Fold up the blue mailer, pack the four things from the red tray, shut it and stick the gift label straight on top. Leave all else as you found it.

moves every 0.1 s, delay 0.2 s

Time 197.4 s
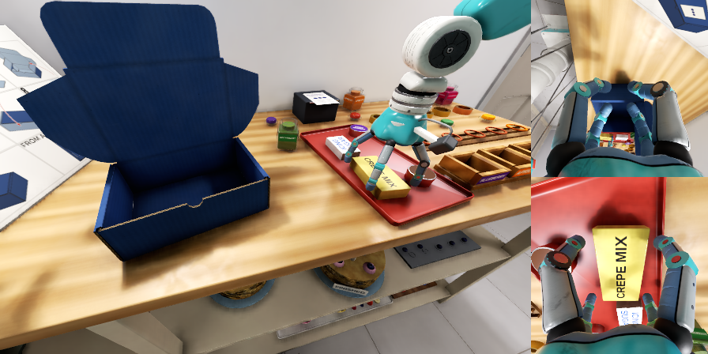C539 R559562329500600500420500560115t500436623i564500623m500564623r436500623e610460310 L414528291519598509407515534036t500525623i524500623m500475623r476500623e368484223 E477539

R500499499
hold
Rt500504500i497500500m500497500r504500500
Rt500506500i495500500m500495500r505500500
Rr505500500
Ri496500500m500495500r505500500
Rt500502500i495500500m500495500r505500500
Rm500495500r505500500
Rt500502500i495500500m500495500r505500500
Rt500503500i495500500m500495500r505500500
Rt500503500i495500500m500495500r505500500
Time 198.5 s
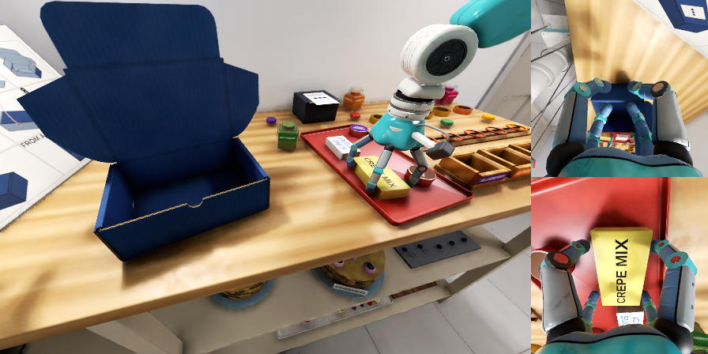C539 R559564329500600500420500560099t500443623i556500623m500555623r445500623e610461310 L414528291519598509407515534036t500525623i524500623m500475623r476500623e368484223 E477539

Rt500504500i495500500m500495500r505500500
Rt500504500i495500500m500495500r505500500
Rt500504500i495500500m500499500r501500500
Rt500504500i499500500
Rt500500501i498500500m500497500r503500500
Rt500504500i492500500m500490500r510500500
Rt500508500i486500499m500485499r515500499
hold
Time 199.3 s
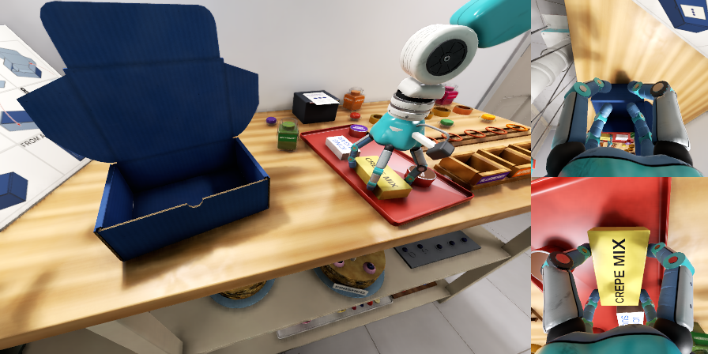C539 R559564329500600500420500560089t500448623i550500623m500551623r450500623e610461310 L414528291519598509407515534036t500525623i524500623m500475623r476500623e368484223 E477539

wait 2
R500487499
R500473499
R499459500
R495451500e508475489
R480455501500498501500
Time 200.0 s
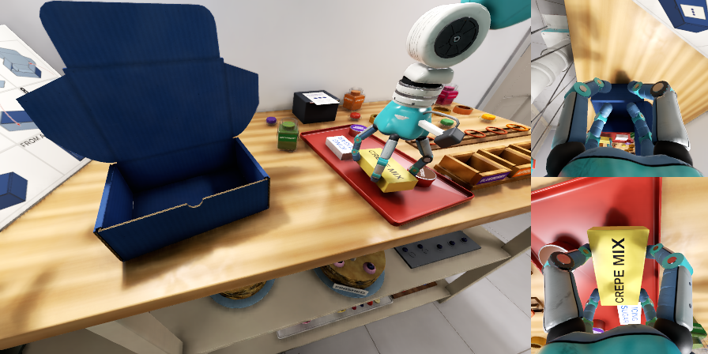C539 R559557329500600500420500560086t500449623i548500623m500549623r451500623e611458309 L414528291519598509407515534036t500525623i524500623m500475623r476500623e368484223 E477539

R464465502500496500500
R452480504500495500500
R447492505500494500500
R445497504500494500500e451504525
R445498502500494500500e450503521
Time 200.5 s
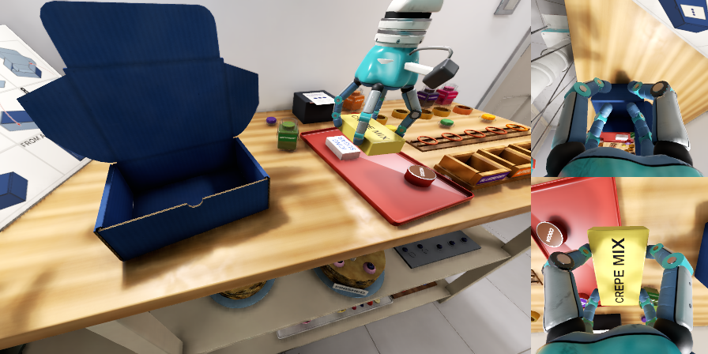C539 R542539331500600501417499556086t500449623i548500623m500549623r451500623e606450311 L414528291519598509407515534036t500525623i524500623m500475623r476500623e368484223 E477539

R445498500500494500500e450505517
R445498497500494500500e451507513
R445498493500494501500e451506509
R446498489500494501500
R446497485501494500500
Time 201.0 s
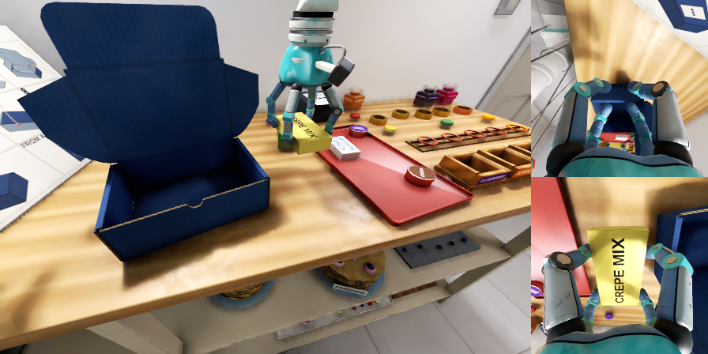C539 R512539331500600500411500546086t500449623i548500623m500549623r451500623e579453321 L414528291519598509407515534036t500525623i524500623m500475623r476500623e368484223 E477539

R448498482501494500500
R450499482500495501500m499488500
R454501483500495501500m499488500e456507493
R468507488500496500500m499488500
R484511493m499488500
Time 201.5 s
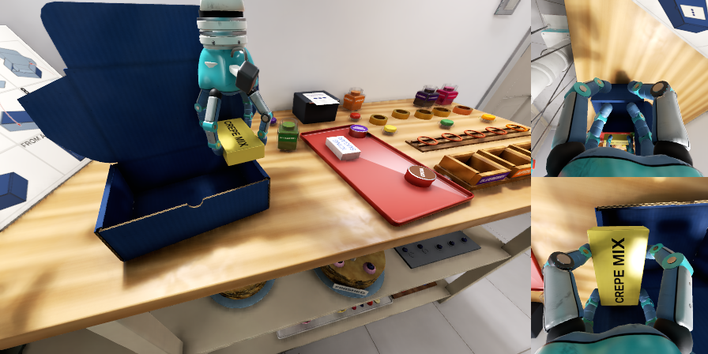C539 R483539323500600500407500536086t500449623i548500623m500549623r451500623e553457322 L414528291519598509407515534036t500525623i524500623m500475623r476500623e368484223 E477539

R496508497m498488499
R500502499m498488499
Rm498488499
Rm498488499
R501500499m498488499
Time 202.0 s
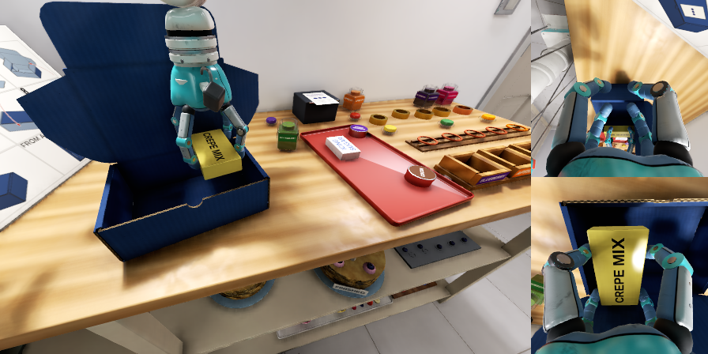C539 R476543320500600500406500533086t500449623i548500623m500549623r451500623e543461320 L414528291519598509407515534036t500525623i524500623m500475623r476500623e368484223 E477539

R500509500m498488499
R498521500500499500500m498488499
R498529499m498488499
R500533499m498488499
R501528499m498488499
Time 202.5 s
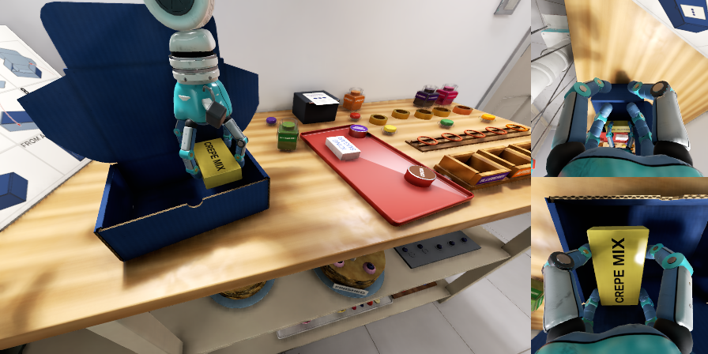C539 R476550320500600500405500533086t500449623i547500623m500549623r451500623e542464320 L414528291519598509407515534036t500525623i524500623m500475623r476500623e368484223 E477539

R501521499m498488499e496513498
R500514499m498488499e496508498
R500510499i490499500m498488499e496505498
R500504500i490499500m498488499e499503499
Ri490499500m498488499
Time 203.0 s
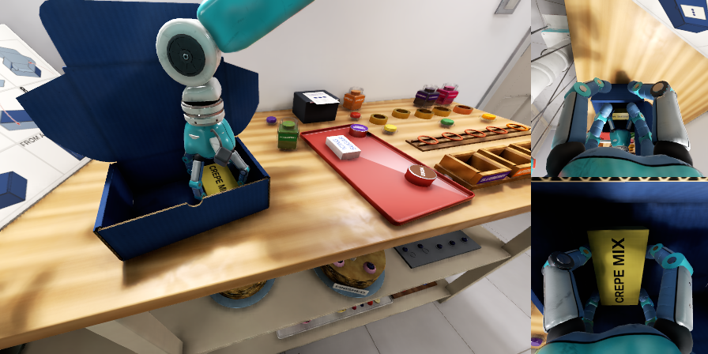C539 R476563320500600500405500533086t500449623i547500623m500549623r451500623e539473319 L414528291519598509407515534036t500525623i524500623m500475623r476500623e368484223 E477539

Ri490499499m498488499
Ri490499499m498488499r514499499
R501499499t500505500i492499500m498491500r510499500
Rt500502500i497500500m499497500r503500500
Rt500499500i501500500m500501500r499500500
Rt500498500i502500500m500502500r498500500
Rt500497500i503500500m500503500r497500500
Rt500496500i504500500m500504500r496500500
Rt500495500i507500500m500506500r494500500
Rt500497500r496500500
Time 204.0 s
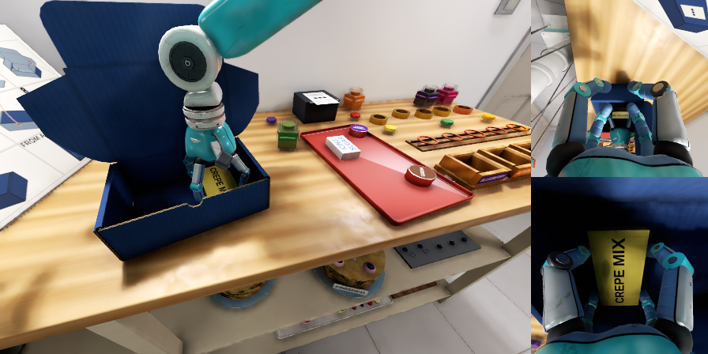C539 R476564320500600500405500533092t500447623i550500623m500552623r448500623e539474318 L414528291519598509407515534036t500525623i524500623m500475623r476500623e368483223 E477539

Rt500499500i504500500m500503500
Rt500501500i501500500
R500498499
R500495499
R500491499
R500481499
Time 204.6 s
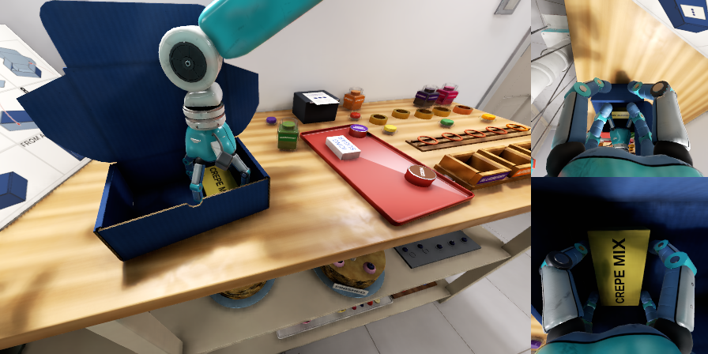C539 R476564320500600500405500533099t500444623i556500623m500556623r444500623e539474318 L414528291519598509407515534036t500525623i524500623m500475623r476500623e368483223 E477539

R500471499
R502458500
R506451501e512466503
R522458507500502500500e527470506
R538472512500503500500e538477507
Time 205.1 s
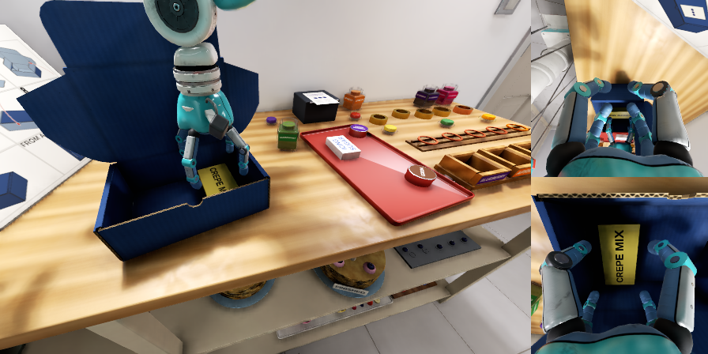C539 R476549320500600500405500533099t500444623i556500623m500556623r444500623e542467320 L414528291519598509407515534036t500525623i524500623m500475623r476500623e368484223 E477539

R539486513500503500500e539488506
R533494511500503500500e529493503
R528498509500503500500e526497502
R528499509500502500500e525497501
R528499511500502500500e526496500
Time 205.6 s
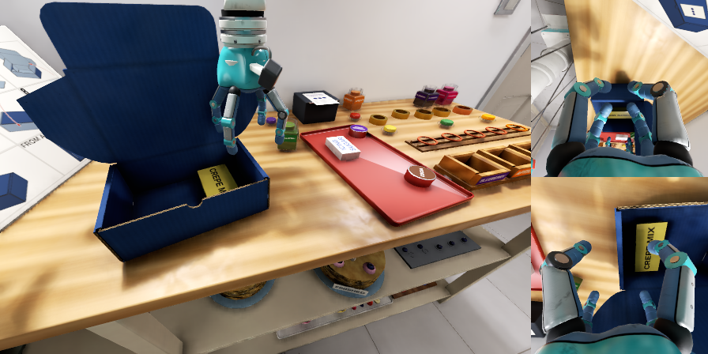C539 R493539327499600500407499538099t500444623i556500623m500557623r444500623e558455322 L414528291519598509407515534036t500525623i524500623m500475623r476500623e368483223 E477539

R528499511500502500500
R528499511500502499500
R528499511500502499500
R527499512500502500500
R526499514500503500500
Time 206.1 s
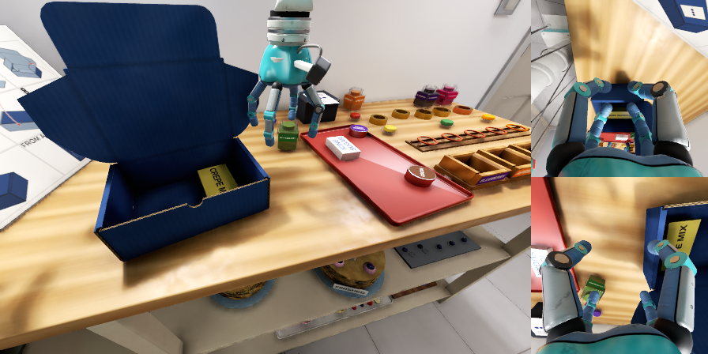C539 R509539333500600500409500541099t500444623i556500623m500557623r444500623e572454322 L414528291519598509407515534036t500525623i524500623m500475623r476500623e368484223 E477539

R526499514
R526499514500502500500
R526499515500502500500
R525499516500502500500e517498495
R525499516500502500500e515497495
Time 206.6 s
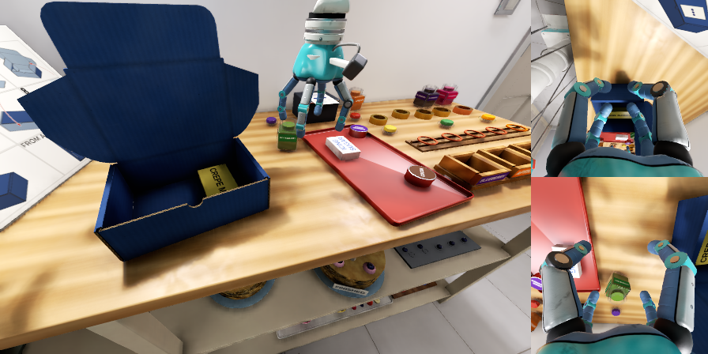C539 R523539341500600500411500545099t500444623i556500623m500557623r444500623e584454320 L414528291519598509407515534036t500525623i524500623m500475623r476500623e368484223 E477539

R524499516501502500500
R525500516500502500500
R525501516500502500500
R524501517500503500500
R523503516
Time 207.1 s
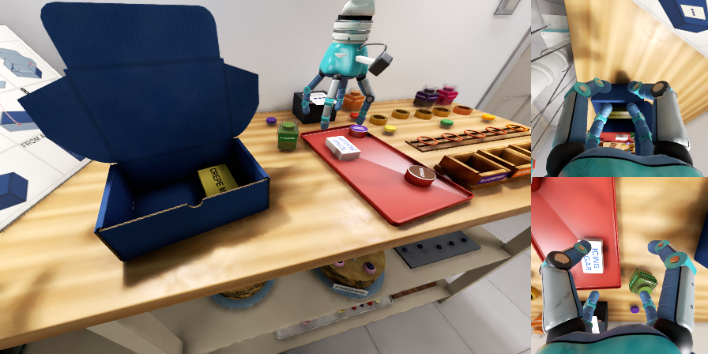C539 R536540350500600500412500548099t500444623i556500623m500557623r444500623e593454318 L414528291519598509407515534036t500525623i524500623m500475623r476500623e368484223 E477539

R522515515501502500500
R519528513
R512529507e496516504
R504522502500500500500e495510503
R500511499
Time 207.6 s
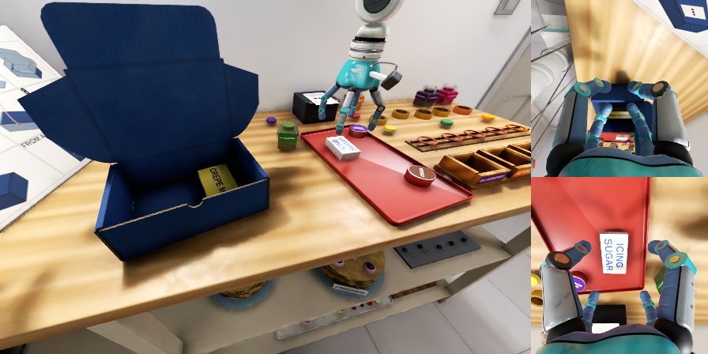C539 R548549358500600500414499551099t500444623i556500623m500557623r444500623e597460317 L414528291519598509407515534036t500525623i524500623m500475623r476500623e368484223 E477539

hold
R500499499
hold
R501500500t500499500i501500500r499500500
R503507501500501500500
R505515501
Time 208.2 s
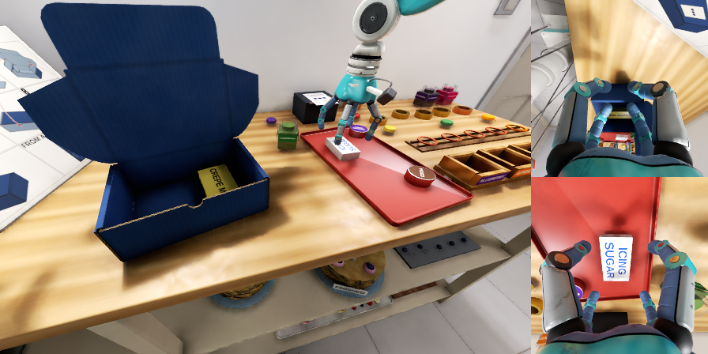C539 R548554358500600500414499551099t500444623i556500623m500557623r444500623e596463318 L414529291519598509407515534036t500525623i524500623m500475623r476500623e368484223 E477539

R505517501500501500500
R503516501
R501514500
R501512499
R501506499
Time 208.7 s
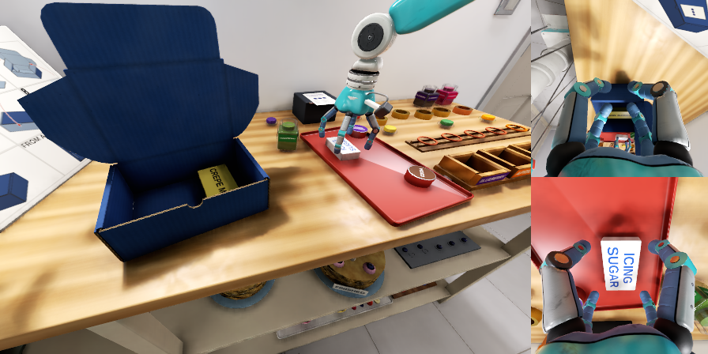C539 R550561359500600500415500553100t500443623i557500624m500557623r443500623e595467318 L414529291519598509407515534036t500525623i524500623m500475623r476500623e368484223 E477539

hold
R500499499
hold
Rt500505500i497500500m500496500r505500500
Ri496500500
Rt500505500m500496500r506500500
Ri496500500m500495500r506500500
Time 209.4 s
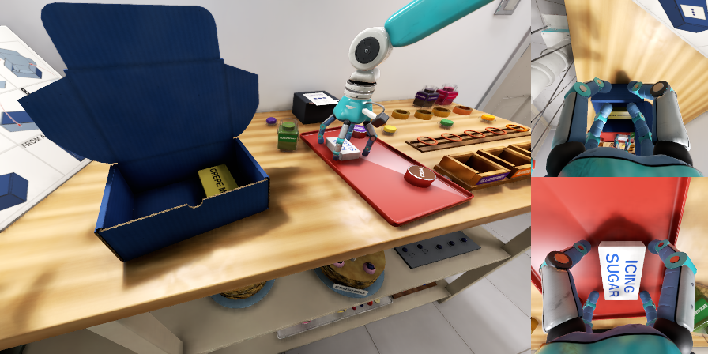C539 R550565359500600500415500553099t500444623i557500623m500556623r444500623e594470319 L414529291519598509407515534036t500525623i524500623m500475623r476500623e368484223 E477539

Ri496500500m500495500r506500500
Rt500501500i496500500m500495500r505500500
Rt500502500i496500500m500495500r505500500
Rt500503500i496500500m500495500r505500500
Rt500504500i496500500m500495500r505500500
Ri496500500m500495500r505500500
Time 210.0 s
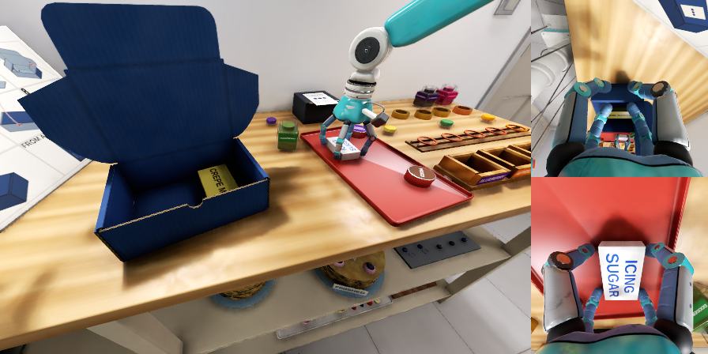C539 R550565359500600500415500553085t500449623i550500623m500548623r453500623e594470319 L414529291519598509407515534036t500525623i524500623m500475623r476500623e368484223 E477539

Rt500504500i495500500m500495500r505500500
Rt500504500i495500500m500500499r500500501
Rt500505500i495500500m500501500r499500500
Rt500505500i501500500
Rt500505500i501500500
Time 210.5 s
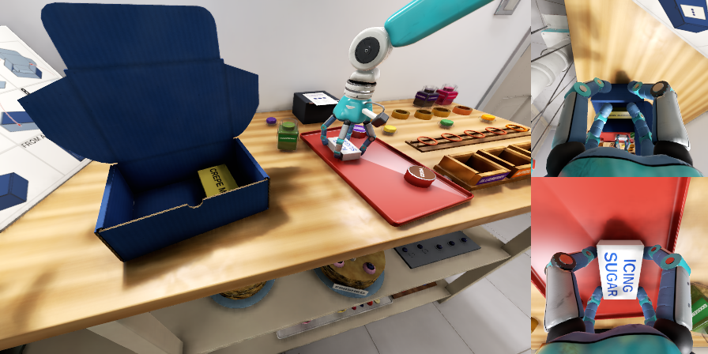C539 R550565359500600500415500553076t500455623i545500623m500544623r457500623e594470319 L414529291519598509407515534036t500525623i524500623m500475623r476500623e368484223 E477539

Rt500503499i495500499m500494499r505500499
Rt500505499i487500498m500488499r511500499
Rt500507499i484500497m500485498r513500498
Ri486500498m500488499
Ri488500498
Rt500507499
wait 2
R500487499
R500473499
R500460499e509475495
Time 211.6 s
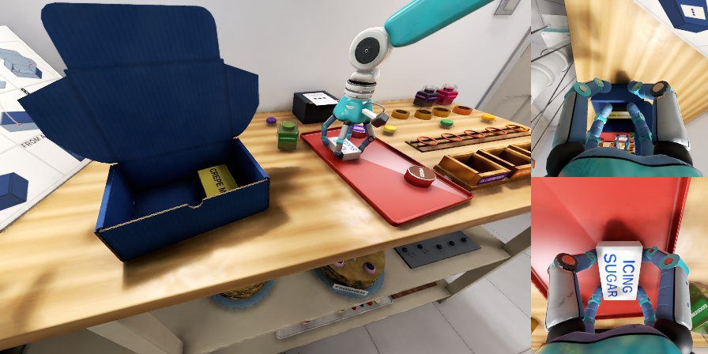C539 R550565359500600500415500553070t500459623i541500623m500542623r459500623e594470319 L414529291519598509407515534036t500525623i524500623m500475623r476500623e368484223 E477539

R498452497e508473495
R487453490500499500500e504476496
R474461481500498500500e496479499
R464477474500497500500e487485503
R458489470500496500500
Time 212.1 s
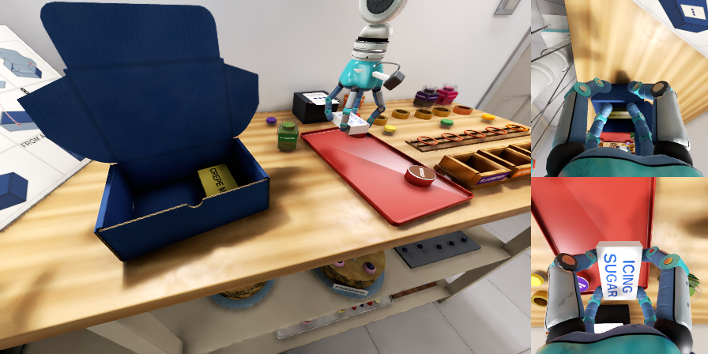C539 R547545358499600501415499552070t500459623i541500623m500542623r459500623e598458316 L414528291519598509407515534036t500525623i524500623m500475623r476500623e368484223 E477539

R456496468500495500500
R455498469500496500500
R454499470499496500500
R453499470499496500500e462500508
R452498472500496500500
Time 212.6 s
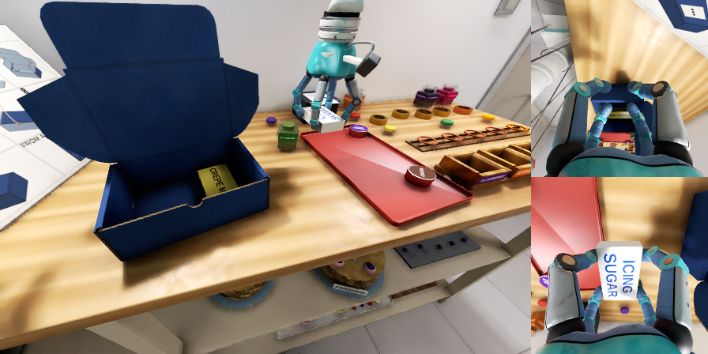C539 R525539342500600501411499546070t500459623i541500623m500542623r459500623e587454320 L414528291519598509407515534036t500525623i524500623m500475623r476500623e368484223 E477539

R451498474500497500500
R451498477500497501500
R451498478500497500500
R450498479500497500500i489499499m501489499r511499499e451504496
R449499479i489499499m501489499r511499499e452505493
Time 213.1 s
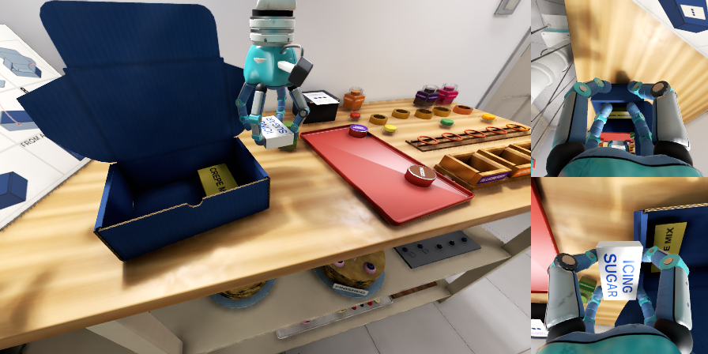C539 R499539328500600500408500540070t500459623i541500623m500542623r459500623e565455323 L414528291519598509407515534036t500525623i524500623m500475623r476500623e368483223 E477539

R449498479500497501500i488499498m501489498r511499498e453507490
R450498478500497501500i488499498m501489498r511499498e452507486
R452499479501497500500i488499498m501489498r511499498
R456500481i488499498m501489498r511498498
R470506487500499501500i488499498m502489498r511498498
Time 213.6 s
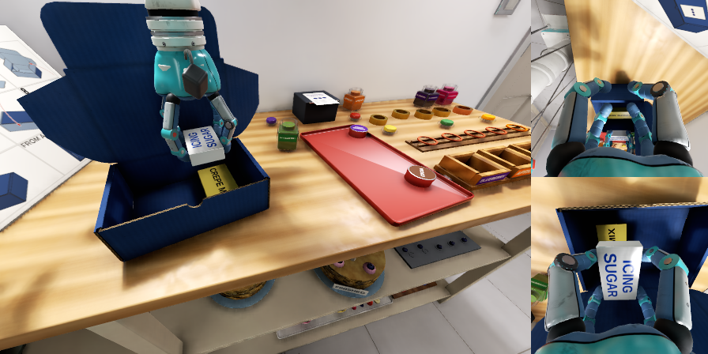C539 R471539317500600500406500535070t500459623i541500623m500542623r459500623e538458318 L414528291519598509407515534036t500525623i524500623m500475623r476500623e368484223 E477539

R485512493500499501500i488499498m502489498r511498498
R496509498i488499498m502489498r511498498
Ri488498498m502490498r511498498
Ri488498498m502490498r511498498
Ri488498498m502490498r511498498
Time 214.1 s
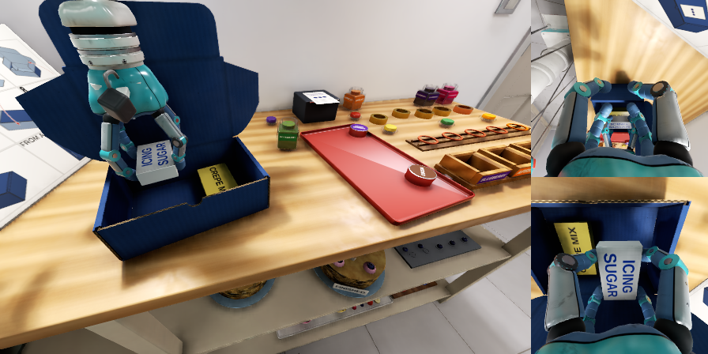C539 R457543311500600500406500533070t500459623i541500623m500542623r459500623e525464312 L414528291519598509407515534036t500525623i524500623m500475623r476500623e368483223 E477539

R501500500i488498498m502489499r511498498
R500510500i488498498m502490499r510498498
R500522499i488498498m502490499r510498498
R500531499i488498498m502489498r510498498
R501534499i488498498m502489498r510498498e493522495
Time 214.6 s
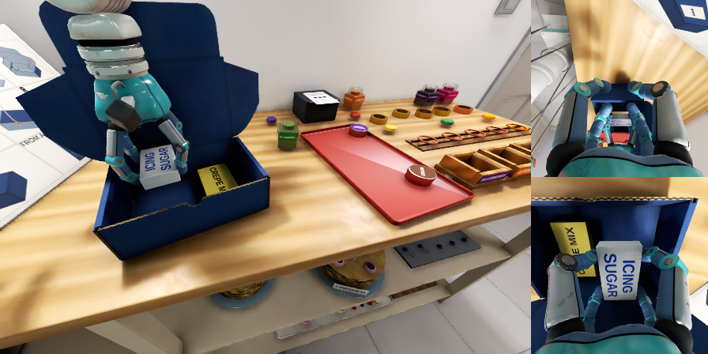C539 R457546311499600500406499533070t500459623i541500623m500542623r459500623e525465312 L414528291519598509407515534036t500525623i524500623m500475623r476500623e368483223 E477539

R501530499i488498498m502490498r510498498e495519495
R500523500i488498498m502490499r510498498e495516495
R500517499i488498498m502490499r510498498
R500510499i488498498m502490498r510498498
R501504499i488498498m502490498r510498498
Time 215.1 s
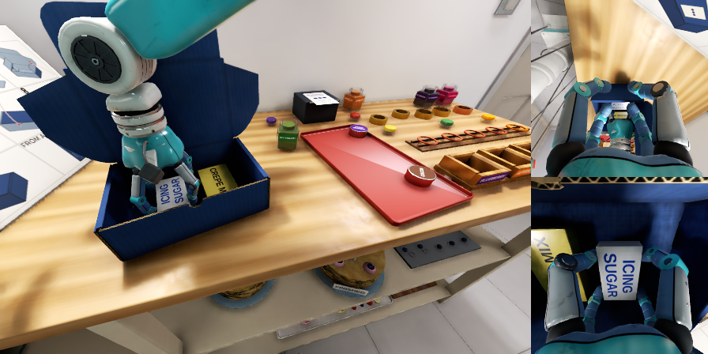C539 R457563311500600500406500533070t500459623i541500623m500542623r459500623e522477309 L414528291519598509407515534036t500525623i524500623m500475623r476500623e368484223 E477539

R501500499i488498498m502490498r510498498
Rt500508499i488498498m502490499r510498499
Ri488498498m502490499r510498499
Rt500506499i491498499m502492499r508498499
Rt500502500i497499500m501497500r503499500
Rt500499500i501500500m500501500r499500500
Rt500498500i502500500m500502500r498500500
Rt500496500i503500500m500503500r497500500
Rt500496500i504500500m500504500r496500500
Rt500494500i506500500m500506500r494500500
Rt500496500i504500500m500504500
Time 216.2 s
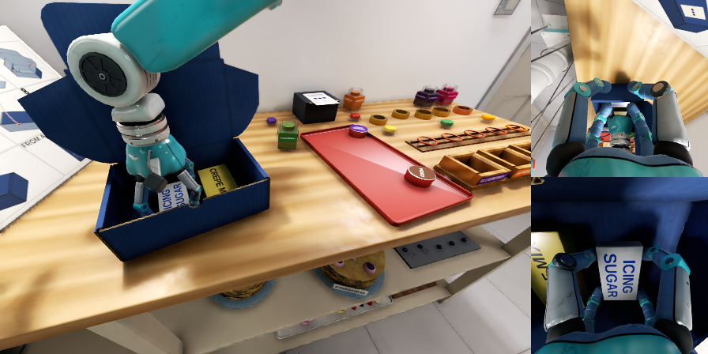C539 R457566311499600500406499533076t500456623i544500623m500545623r457500623e522479309 L414529291519598509407515534036t500525623i524500623m500475623r476500623e368484223 E477539

Rt500498500m500502500r497500500
hold
R500498500m500499500
R500495500
R500490499
R501479499
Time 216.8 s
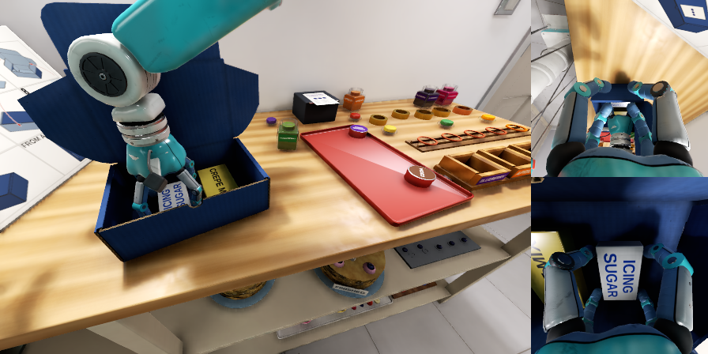C539 R457565311499600500406499533084t500451623i548500623m500549623r452500623e522479309 L414529291519598509407515534036t500525623i524500623m500475623r476500623e368484223 E477539

R501469499
R501465500
R502467499
R503468500e505477504
R505470501
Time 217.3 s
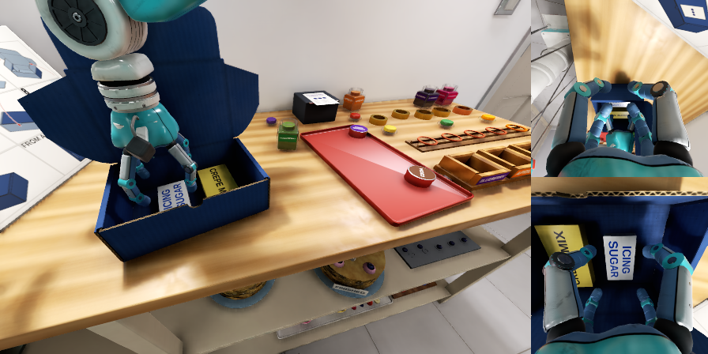C539 R457552311499600500406499533083t500451623i548500623m500548623r452500623e524472311 L414529291519598509407515534036t500525623i524500623m500475623r476500623e368484223 E477539

R513478504
R522486508
R527490510
R528491510
R529495510
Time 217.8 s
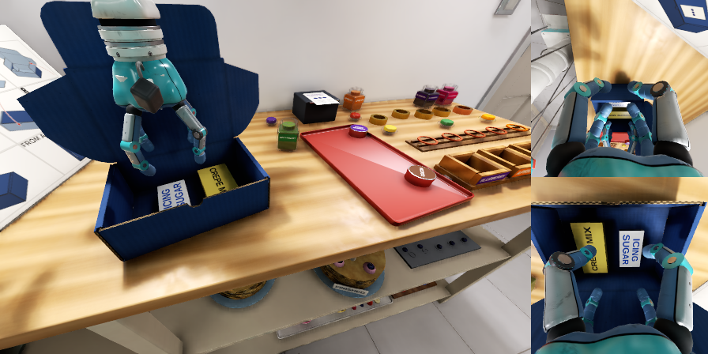C539 R464541314499600500406499533083t500451623i548500623m500548623r452500623e531461315 L414528291519598509407515534036t500525623i524500623m500475623r476500623e368484223 E477539

R530498511
R530499511e526492507
R530499511
R529498511
R530499511
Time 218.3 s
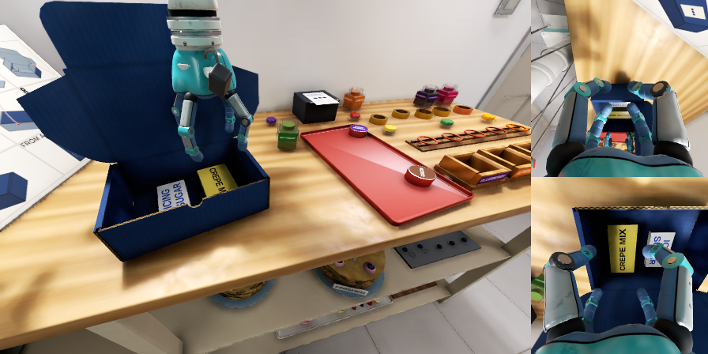C539 R480539320499600500406499533083t500451623i548500623m500548623r452500623e546458320 L414528291519598509407515534036t500525623i524500623m500475623r476500623e368484223 E477539

R530499512
R530499511
R530498511
R529498512
R529499513e524496499
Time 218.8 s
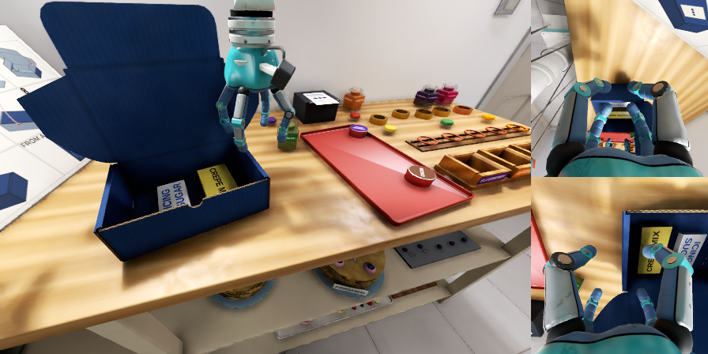C539 R496539327499600500406499533083t500451623i548500623m500548623r452500623e561456323 L414528291519598509407515534036t500525623i524500623m500475623r476500623e368484223 E477539

R529499514e523495498
R528498515
R527499515
R527499516
R527499517
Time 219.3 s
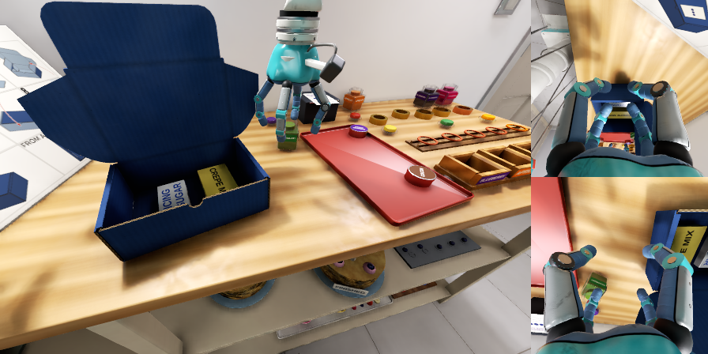C539 R512539335499600500406499533083t500451623i548500623m500548623r452500623e575454322 L414528291519598509407515534036t500525623i524500623m500475623r476500623e368484223 E477539

R526498518
R525499519
R525499519
R525499520e513499496
R524498520
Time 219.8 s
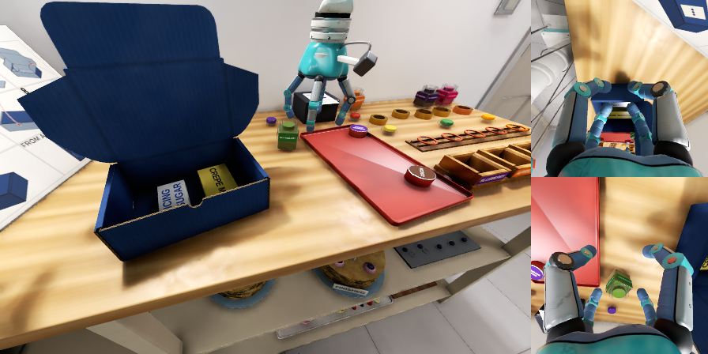C539 R526539345499600500406499533083t500451623i548500623m500548623r452500623e586455320 L414528291519598509407515534036t500525623i524500623m500475623r476500623e368484223 E477539

R524498520
R524499520
R524499519
R525499520
R525499520
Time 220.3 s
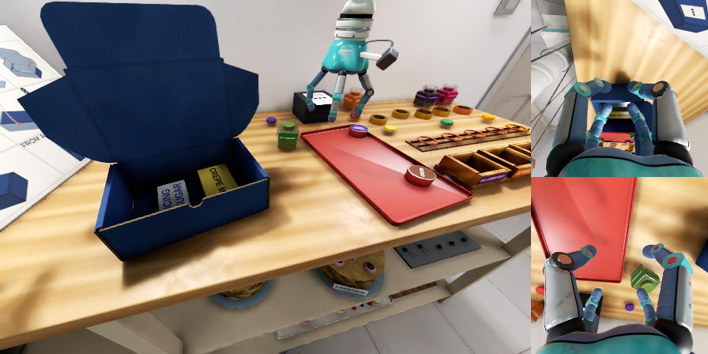C539 R539539356500600500406500533083t500451623i548500623m500548623r452500623e593456318 L414528291519598509407515534036t500525623i524500623m500475623r476500623e368484223 E477539

R524498520
R524498520e503502499
R524499520e502502499
R524500520e501505500
R524500519e500507501
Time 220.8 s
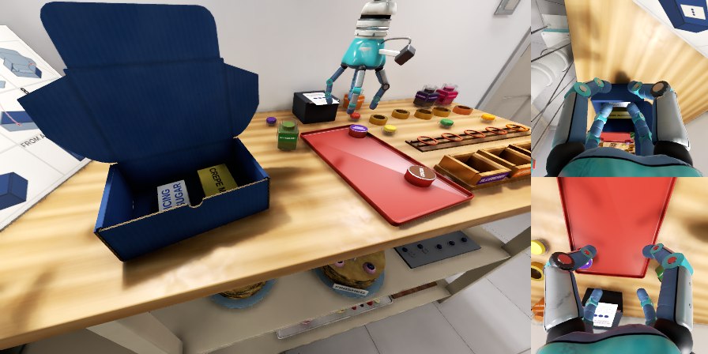C539 R552540368500600500406500533083t500451623i548500623m500548623r452500623e596458317 L414528291519598509407515534036t500525623i524500623m500475623r476500623e368484223 E477539

R524502520e499507500
R524515520
R522528519
R514530511
R505523503501500500500
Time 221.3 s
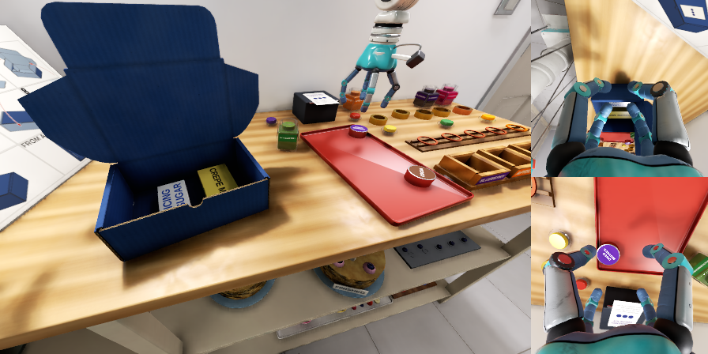C539 R565545379500600500406500533083t500451623i548500623m500548623r452500623e596463318 L414528291519598509407515534036t500525623i524500623m500475623r476500623e368484223 E477539

R501512499
hold
hold
hold
R502507503t500505500i495500500m500495500r505500500
R503516506
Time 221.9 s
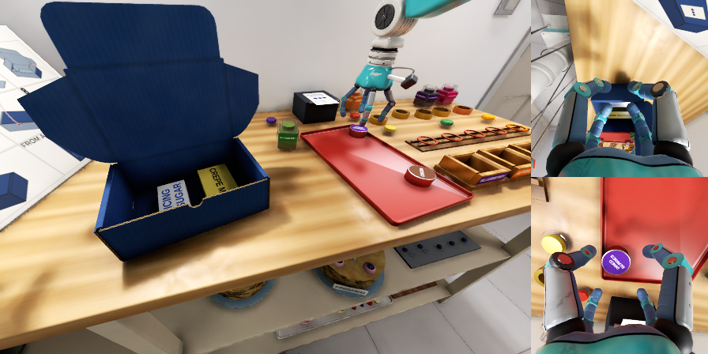C539 R568553381500600500405500533083t500451623i548500623m500548623r452500623e593471319 L414528291519598509407515534036t500525623i524500623m500475623r476500623e368484223 E477539

R502519505t500505500m500495500r505500500
R502517503t500503500i495500500m500495500r505500500
R501515501t500509499i486500498m500486498r514500498
R501512499t500503500i495500500m500495500r505500500
R501506499t500499500i502500500m500502500r498500500
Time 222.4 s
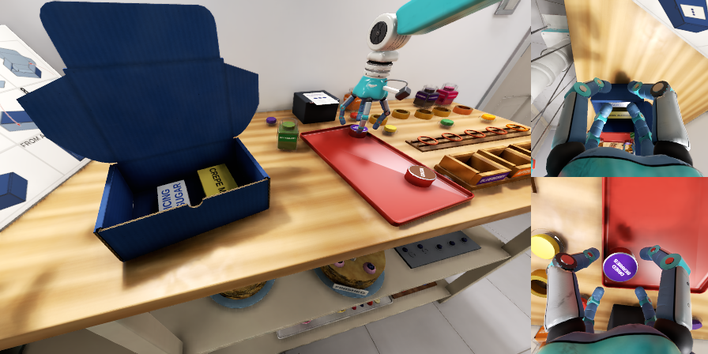C539 R569561383500600500406500533073t500457623i544500623m500543623r457500623e589477320 L414528291519598509407515534036t500525623i524500623m500475623r476500623e368484223 E477539

R500504498i507500501m500507501r493500502
Ri505500500r492500501
Rr491500502
Rt500504500i495500500m500495500r501500502
Rt500505500i495500500m500495500r503500502
